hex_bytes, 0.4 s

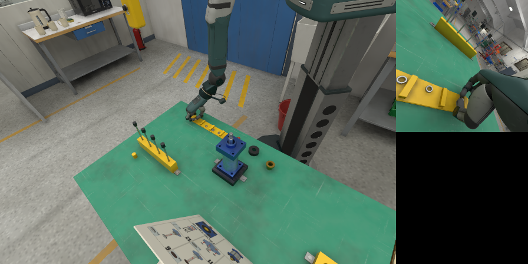R -84 639 694, -10 99 7, -92 -7 -38, 1, tips 18 34 106, 19 57 108, 7 44 64. Base. Camera 645, -8 72 69, 99 11 0

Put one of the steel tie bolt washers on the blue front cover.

8BF82C6517F180E78BFFF800800800800800800800800800800800800
